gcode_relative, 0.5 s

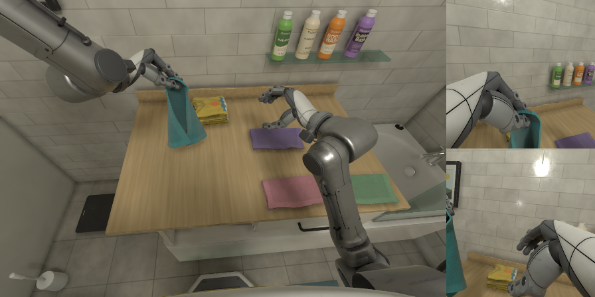R 554 -141 1204, 45 55 -70, 85 -5 52, 59, tips 12 13 134, 25 88 135, 7 88 135, -11 89 131. L 614 107 1274, 22 -66 -72, -96 0 -29, 0, tips 16 -39 136, 26 -53 135, 6 -53 136, -11 -51 132. Base. Head -5 52. Camera 130 25 1590, 61 -7 -79, -8 -100 2

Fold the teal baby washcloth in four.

T1 G91 G1 X0.0 Y0.0 Z0.0 A0.0 B0.0 C0.0 S59.3
